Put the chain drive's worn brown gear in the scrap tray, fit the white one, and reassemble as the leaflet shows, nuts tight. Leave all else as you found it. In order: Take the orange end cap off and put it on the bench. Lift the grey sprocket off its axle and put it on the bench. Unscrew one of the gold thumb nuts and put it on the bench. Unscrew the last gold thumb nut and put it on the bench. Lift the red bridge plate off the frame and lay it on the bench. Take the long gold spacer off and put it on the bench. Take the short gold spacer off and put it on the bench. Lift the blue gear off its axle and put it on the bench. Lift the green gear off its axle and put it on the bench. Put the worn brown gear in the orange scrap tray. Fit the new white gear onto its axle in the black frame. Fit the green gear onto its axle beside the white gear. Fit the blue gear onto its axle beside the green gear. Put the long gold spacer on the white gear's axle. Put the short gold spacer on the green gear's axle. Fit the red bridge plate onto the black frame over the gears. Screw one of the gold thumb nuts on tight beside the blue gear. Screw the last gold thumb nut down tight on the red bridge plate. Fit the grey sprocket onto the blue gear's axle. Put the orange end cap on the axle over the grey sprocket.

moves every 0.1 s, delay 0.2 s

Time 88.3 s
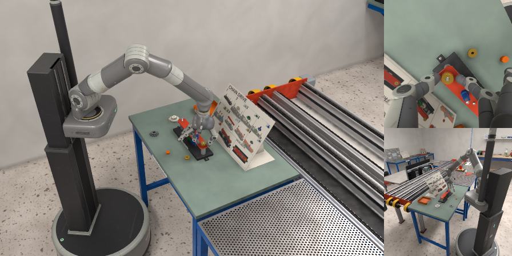C537 R517813633501600500404500528035t500470675i530623659m500528678r470622659e446680607

R500500501500534500500r500501499
R500500501500549500500
R500500500500554501500i500503497
R500499500500555500500
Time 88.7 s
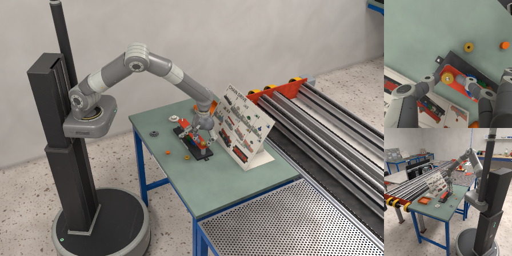C537 R517813634501600500419500558035t500470676i530622660m500528678r470624657e446679609

R500499500500554500500
R500500500500555500500i500505496
R501500500500555500500
R501500500500555500500i500503498
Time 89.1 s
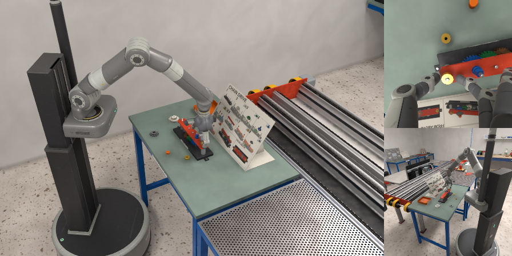C537 R517813634500600500489500599035t500470676i530622660m500528678r470625657e446677617

R500499500500556500500
R500500500500557500500
R500500499500557500500
R500500499500557500500
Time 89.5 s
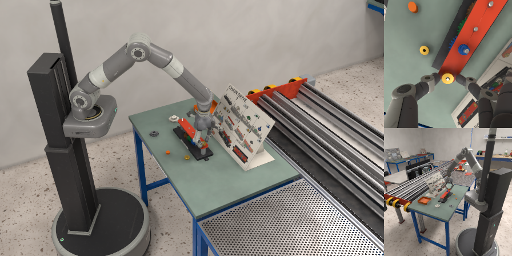C537 R518812634500600500569500573035t500470676i530625657m500528678r470625657e446675625

R500499500500557500500
R500500500500557500500
R500500500500557500500
R499500499500557500500
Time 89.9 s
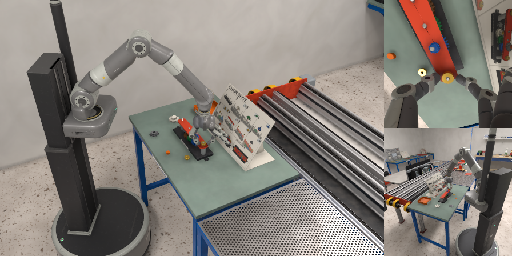C537 R518812634500600500600500493035t500470676i530624658m500528678r470625657e446675634

R499500499500558500500
R499500500500558500500
R499500501500557500500
R499500500500557500500
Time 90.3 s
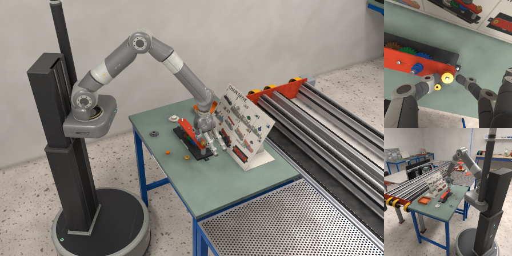C537 R518812633500600500557500418035t500470676i530624658m500528678r470625657e446676644

R500500500500557500500
R500500500500557500500
R500500500499557500500
R499500500499557500500
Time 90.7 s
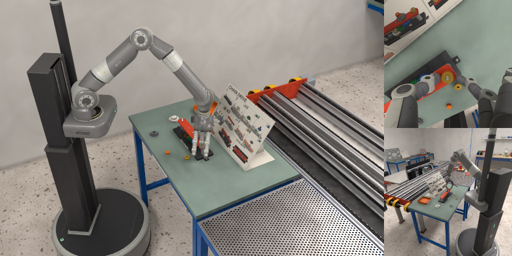C537 R517812633500600501472501404035t500470676i530624658m500528678r470625657e446678654

R500501500500557500500
R500500500500557500500
R500500501500557500500
R500500501500557500500t500503500i500501499m500497500
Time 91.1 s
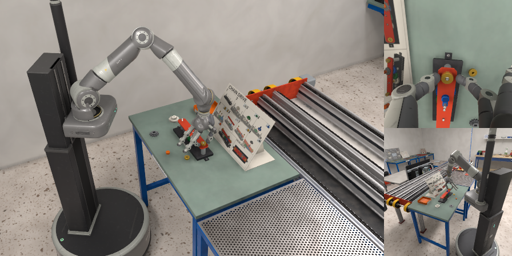C537 R517813633500600501408500461035t500470676i530624658m500528678r470625657e446683665

R500500500499557500500t500504500m500496500
R500500500499554500500
R500500501500533500500t500504500m500496500
Rt500499500m500496500
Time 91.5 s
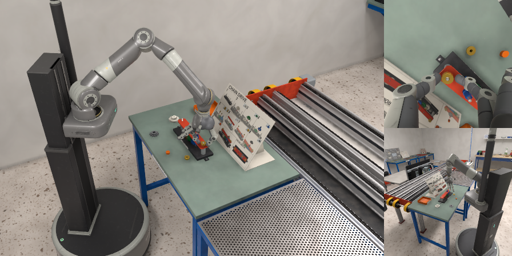C537 R517812634500600500411500546030t500473675i530623658m500526678r470625657e446690676

Rt500499500m500496500
Rt500500501m500501500
R500500500500496500500t500506499i500500499m500493498r500497502
R500501499500476500500t500512497i500496503m500485495r500493506
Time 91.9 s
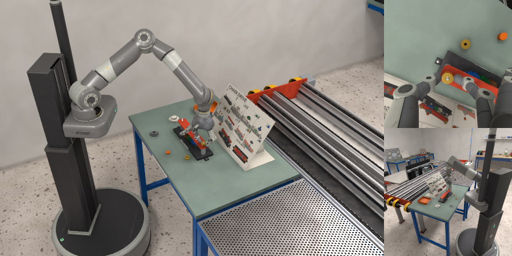C537 R517812634500600500422500562027t500472676i530623658m500522678r470625657e446693680

R500500499500454500500t500515495i500493506m500479492r500493506
R499500499500444500500i500493505r500492506
R500500499500442500500t500515495i500494504m500479492r500492506
R500499499500442500500i500495503r500492506
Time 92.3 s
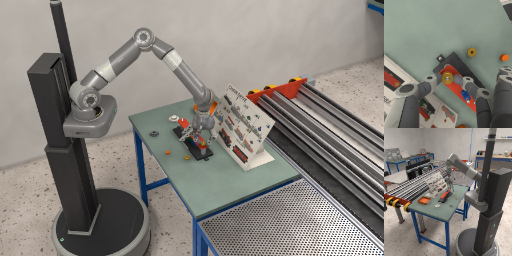C537 R517813634500600500402500519023t500475676i530615665m500521677r470619662e446689676

R500499499500443500500i500492505r500492505
R500500499500443500500i500492505r500492505
R500500500500443500500i500492505r500492505
R500499500500443500500i500494503r500492505
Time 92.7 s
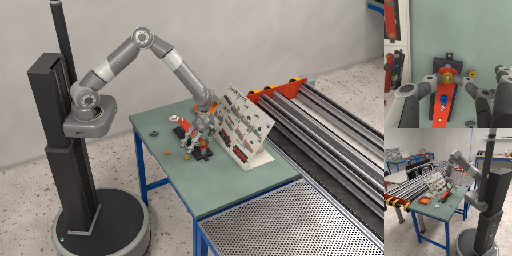C537 R517813633500600500423500436022t500475676i530607670m500521677r470609669e446682664

R500500500500443500500r500492504
R500500500501443500500
R500499500501443501500i500496502r500495502
R500500500500444500500
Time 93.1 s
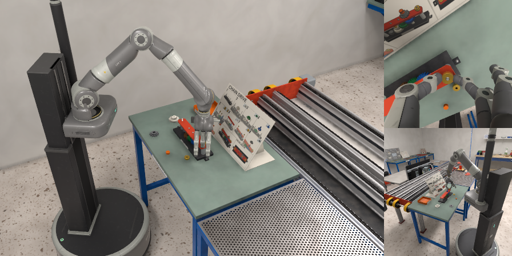C537 R518812633500600500501500400022t500475676i530600674m500521677r470599674e446678654

R500500500500444500500
R500499500500443500500
R500500500500443500500
R500500500500443500500
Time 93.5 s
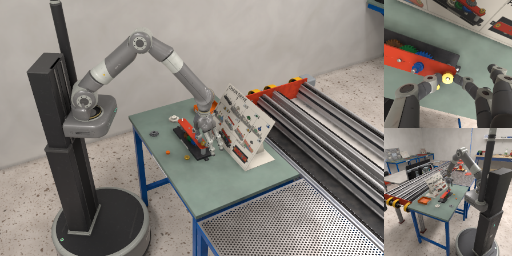C537 R518812633500600500577500437022t500476676i530597676m500521677r470596676e446676644

R500500500500443501500
R500500500500443501500
R499500500500443500500
R499499500501443500500
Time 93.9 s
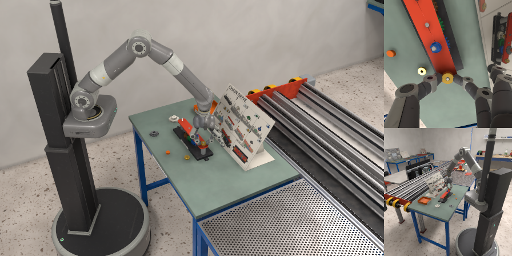C537 R518812634500600499598500520022t500476676i530597676m500521677r470596676e446675634

R499500500500443501500
R500500500500443501500
R499500500500443500500
R499500500500444500500
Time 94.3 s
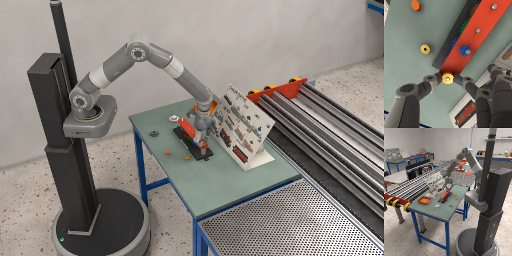C537 R518812634500600499547500588022t500476676i530597676m500521677r470596676e446675625

R499500500500445500500
R499500500500446500500
R499500500500446500500t500512496i500499500m500482493r500499501
R499500500500447500500t500505499m500492498r500499500
